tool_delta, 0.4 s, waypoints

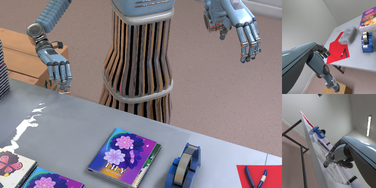R -224 1055 1279, 8 87 -48, 59 -43 -68, 0, tips 17 72 127, 17 103 128, 7 69 81, -10 63 72, -21 61 63. L 344 796 1205, 0 100 0, -42 0 91, 108, tips 16 -23 126, 25 -155 127, 7 -155 127, -11 -156 122, -28 -156 103. Camera 1089, 4 64 77, 100 -6 0

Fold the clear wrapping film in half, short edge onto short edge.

R500496502499500499500t498497501i501492500m500499500r500500500l501500499 L500500500
